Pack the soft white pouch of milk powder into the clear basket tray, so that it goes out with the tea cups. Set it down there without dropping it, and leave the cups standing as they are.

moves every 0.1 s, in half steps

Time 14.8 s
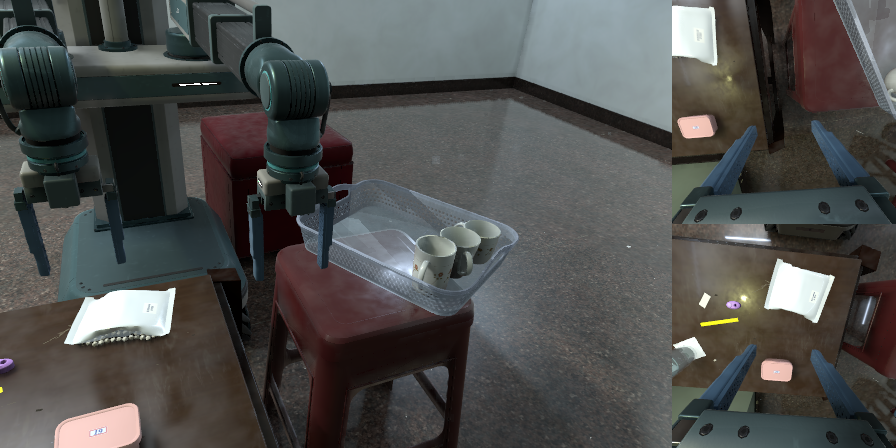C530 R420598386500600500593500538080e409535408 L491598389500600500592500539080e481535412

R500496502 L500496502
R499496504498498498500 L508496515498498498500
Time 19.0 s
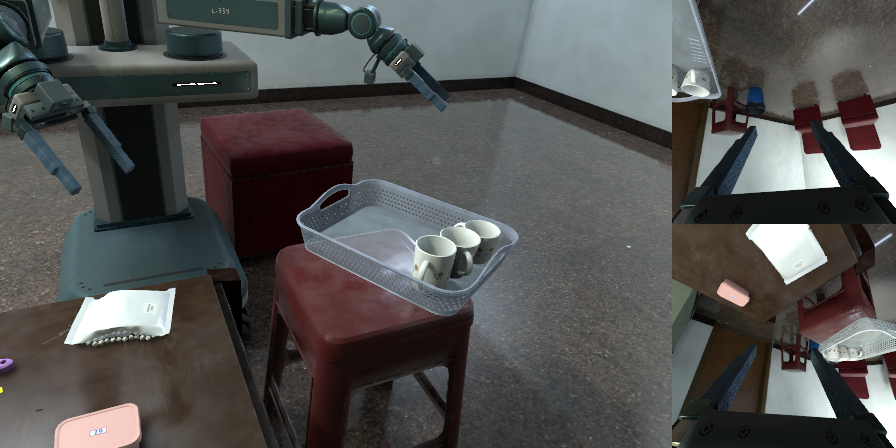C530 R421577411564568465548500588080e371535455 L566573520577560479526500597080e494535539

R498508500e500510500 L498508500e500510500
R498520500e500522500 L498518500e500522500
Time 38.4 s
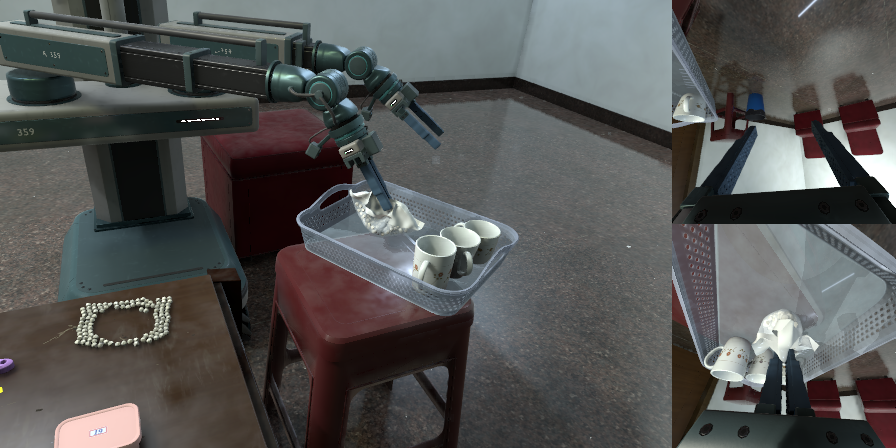C530 R532608459552583481534500594004e476556480 L566594520577560479526500597080e493556539

hold
hold
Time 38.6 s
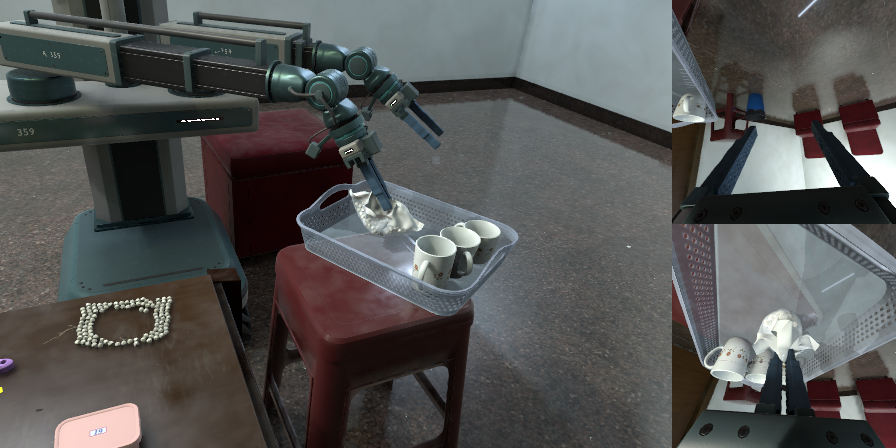C530 R532608459552583481534500594004e476556480 L566594520577560479526500597080e493556539

hold
hold
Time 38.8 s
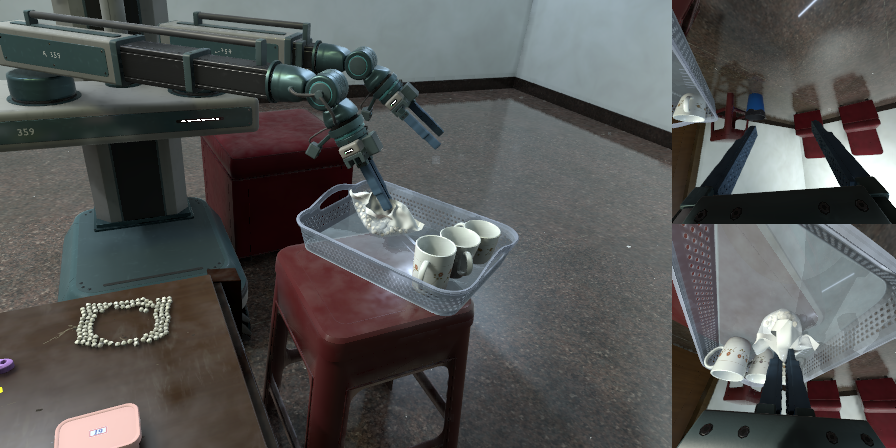C530 R532608459552583481534500594004e476556480 L566594520577560479526500597080e493556539

hold
hold
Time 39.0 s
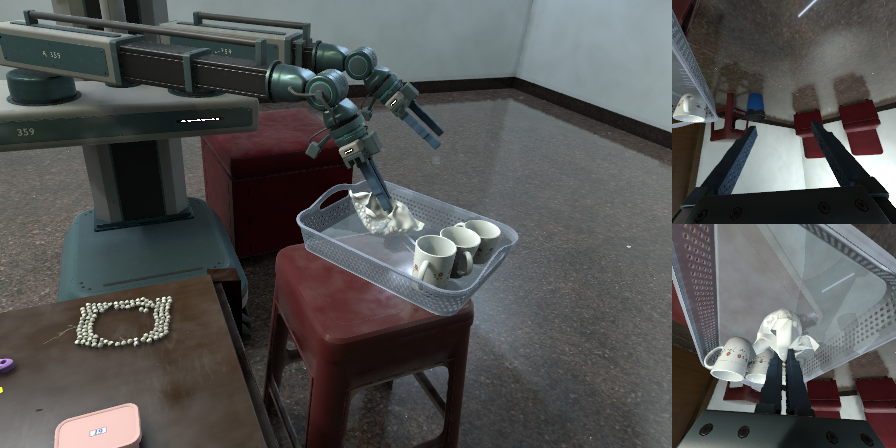C530 R532608459552583481534500594004e476556480 L566594520577560479526500597080e493556539

hold
hold
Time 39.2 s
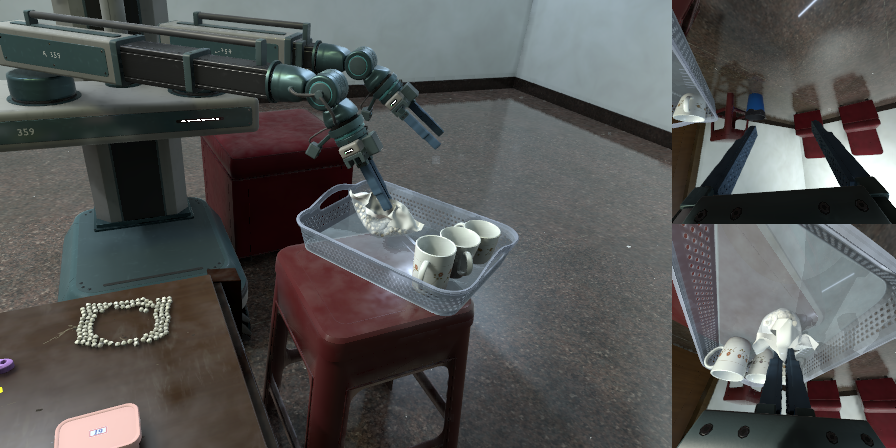C530 R532608459552583481534500594004e476556480 L566594520577560479526500597080e493556539

hold
hold
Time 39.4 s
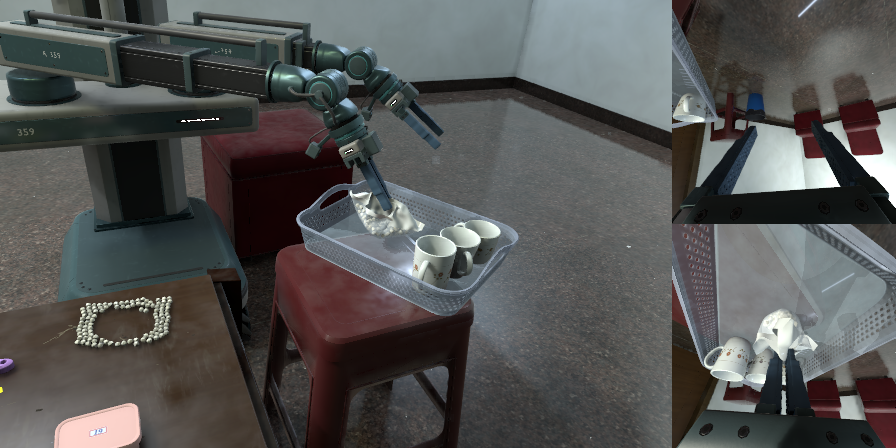C530 R532608459552583481534500594004e476556480 L566594520577560479526500597080e493556539

hold
hold
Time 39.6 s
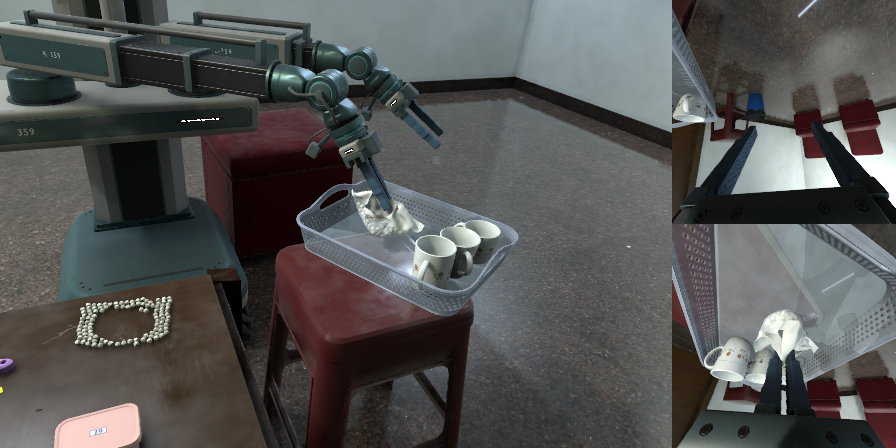C530 R532608459552583481534500594004e476556480 L566594520577560479526500597080e493556539

hold
hold
